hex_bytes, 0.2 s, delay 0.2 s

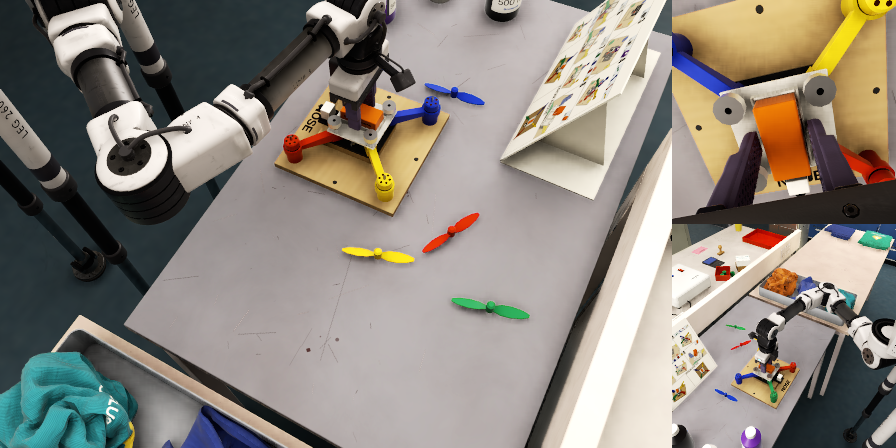R -14 811 663, 0 100 0, -48 0 -88, 40. Base. Camera 896, -6 87 49, 100 7 0

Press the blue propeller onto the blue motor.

80080077F8007FF7E3A2F800800800
